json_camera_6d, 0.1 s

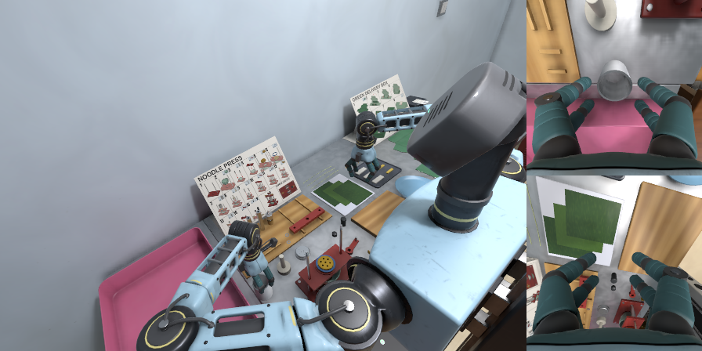R 389 -5 978, 17 78 61, 73 32 -61, 46, tips 18 -31 131, 19 31 131, -19 31 131, -19 -31 131. L -13 328 798, 17 78 61, 56 43 -71, 61, tips 19 39 131, 19 -38 131, -19 -38 131, -19 39 131. Base. Camera 832, -17 -78 -61
{"right": {"position": [0.389, -0.005, 0.978], "rotation": [0.666, -0.545, 0.510, 0.726, 0.316, -0.611], "gripper": 0.046, "thumb": [0.018, -0.031, 0.131], "index": [0.019, 0.031, 0.131], "middle": [-0.019, 0.031, 0.131], "ring": [-0.019, -0.031, 0.131]}, "left": {"position": [-0.013, 0.328, 0.798], "rotation": [0.812, -0.460, 0.360, 0.558, 0.431, -0.709], "gripper": 0.061, "thumb": [0.019, 0.039, 0.131], "index": [0.019, -0.038, 0.131], "middle": [-0.019, -0.038, 0.131], "ring": [-0.019, 0.039, 0.131]}, "base": [0.000, 0.000, 0.000]}

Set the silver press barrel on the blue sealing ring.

{"right": {"position": [0.389, -0.005, 0.978], "rotation": [0.666, -0.546, 0.509, 0.726, 0.316, -0.611], "gripper": 0.047, "thumb": [0.018, -0.032, 0.130], "index": [0.019, 0.032, 0.131], "middle": [-0.019, 0.031, 0.131], "ring": [-0.019, -0.031, 0.131]}, "left": {"position": [-0.010, 0.339, 0.807], "rotation": [0.810, -0.462, 0.361, 0.560, 0.431, -0.708], "gripper": 0.061, "thumb": [0.019, 0.039, 0.131], "index": [0.019, -0.038, 0.131], "middle": [-0.019, -0.038, 0.131], "ring": [-0.019, 0.039, 0.131]}, "base": [0.000, 0.000, 0.000]}
